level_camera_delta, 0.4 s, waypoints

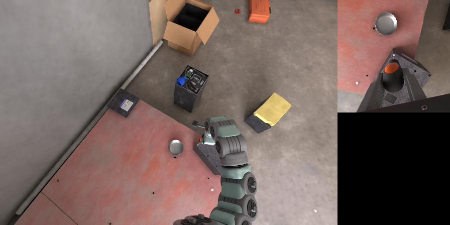R 196 897 199, 0 100 0, 13 0 99, 34. Base. Head -26 69. Camera 1298, 0 93 36, 100 0 0

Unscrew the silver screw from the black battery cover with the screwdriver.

R499500499500596500490 B500500500
